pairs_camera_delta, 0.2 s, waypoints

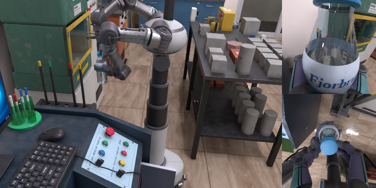R -208 -211 1313, -4 86 50, -26 -49 83, 21, tips 0 -17 95, 8 16 97, -8 15 96. L -232 -149 1365, -83 -24 49, 55 -41 73, 22, tips 0 19 94, 8 -15 95, -8 -14 94. Camera 1573, 4 -86 -50

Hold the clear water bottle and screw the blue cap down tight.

R: position x=+0 y=+0 z=+0 rotation rx=-0.1 ry=+0.7 rz=+0.4 grip=-5 thumb thumb_x=+0 thumb_y=-1 thumb_z=+0 | L: position x=+0 y=+0 z=+0 rotation rx=-0.1 ry=-0.8 rz=-0.4 grip=-14 thumb thumb_x=+0 thumb_y=-18 thumb_z=-6 index index_x=+0 index_y=+10 index_z=-2 middle middle_x=+0 middle_y=+12 middle_z=-3
